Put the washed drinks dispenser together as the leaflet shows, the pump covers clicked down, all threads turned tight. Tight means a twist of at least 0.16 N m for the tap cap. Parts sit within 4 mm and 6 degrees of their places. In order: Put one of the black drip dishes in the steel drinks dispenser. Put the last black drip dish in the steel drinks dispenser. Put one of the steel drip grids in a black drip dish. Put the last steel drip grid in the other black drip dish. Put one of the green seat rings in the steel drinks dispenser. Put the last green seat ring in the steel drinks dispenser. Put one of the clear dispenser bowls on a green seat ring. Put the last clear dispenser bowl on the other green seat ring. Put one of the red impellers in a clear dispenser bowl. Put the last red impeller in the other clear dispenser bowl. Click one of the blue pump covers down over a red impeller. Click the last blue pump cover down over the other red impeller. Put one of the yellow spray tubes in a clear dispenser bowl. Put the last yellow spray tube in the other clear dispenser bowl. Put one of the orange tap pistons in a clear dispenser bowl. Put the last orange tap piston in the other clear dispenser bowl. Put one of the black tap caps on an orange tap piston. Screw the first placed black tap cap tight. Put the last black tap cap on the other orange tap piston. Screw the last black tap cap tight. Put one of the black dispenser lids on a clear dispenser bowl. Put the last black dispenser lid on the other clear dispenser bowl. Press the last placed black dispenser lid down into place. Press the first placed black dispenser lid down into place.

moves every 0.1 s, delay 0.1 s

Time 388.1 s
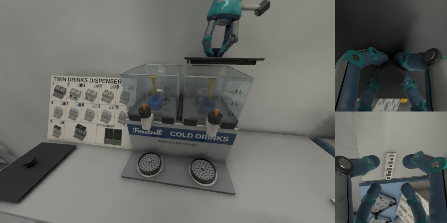C530 R573527271522596520573471562042t500472623i528500623m500528623r472500623e623482223 L533507345493599492557498418017t500515619i514500619m500484620r484500620e469450324 E530530

Lt499477483i471502478m497535466r537502466
Lt499477483i471502478m497535466r537502466
Lt499477483i471502479m497535466r537502466
L499497499501500499500t499477483i471502479m497535466r537502466
L499497500503500497500t499477483i471502479m497535466r537502466
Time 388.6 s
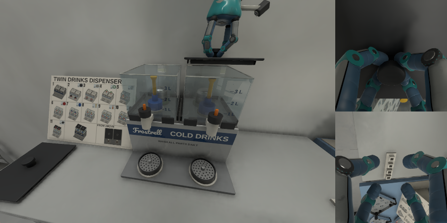C530 R573527271522596520573471562042t500472623i528500623m500528623r472500623e623482223 L532507345493599492557498418017t500515619i514500619m500484620r484500620e469450324 E530530

L499497500505500495500t499476483i471502478m497535466r537502466
L499497499506499494500t499476483i471502478m497535466r537502466e485490503
L499498498505500495500t499477483i471502479m497535466r537502466
L499499499503500497500t499476483i471502479m497535466r537502466
L499501499t499476483i471502479m497535466r537502466
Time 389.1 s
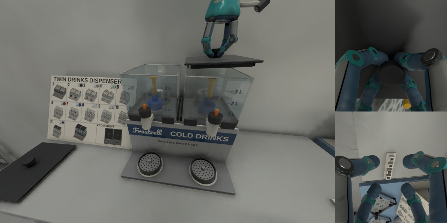C530 R573527271522596520573471562042t500472623i528500623m500528623r472500623e623482223 L533507346501600501557500418017t500515620i514500619m500484620r484500620e463447326 E530530

L499502499t499476483i471502479m497535466r537502466
L499501498t499476483i471502479m497535466r537502466
L498499497t499476483i471502479m497535466r537502466
L497498496t499476483i471503479m497535466r537502466
L497498497t499476483i471503479m497535466r537502466
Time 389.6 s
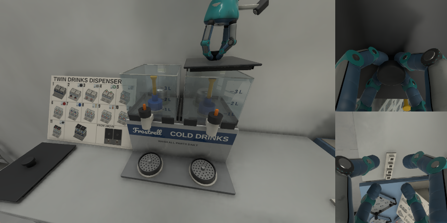C530 R573527271522596520573471562042t500472623i528500623m500528623r472500623e623482223 L532509345501600501558500418017t500515620i514500619m500484620r484500620e462447326 E530530

L497498497t499476483i471503479m497535466r537502466
L498499498499500500500t499476483i471503479m497535466r537502466
L499500499499500501500t499476483i471503479m497535466r537502466
L500501499498500502500t499476483i471503479m497535466r537502466
L501502499498500502500t499476483i471503479m497535466r537502466
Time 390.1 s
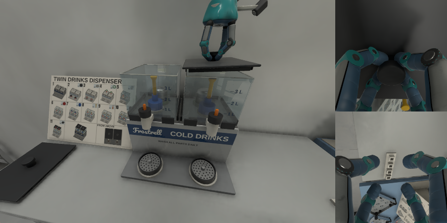C530 R573527271522596520573471562042t500472623i528500623m500528623r472500623e623482223 L531510344500600499558499418017t500515620i514500619m500484620r484500620e462447326 E530530

L501502500499500502500t499476483i471503479m497535466r537502465
L500502500499500502500t499476483i471503479m497535466r537502465
L500501500t499476482i471503479m497535466r537502465
L501502500499500501500t499476483i471503479m497535466r537502466
L501502500498500501500t499476483i471503479m497535466r537502466
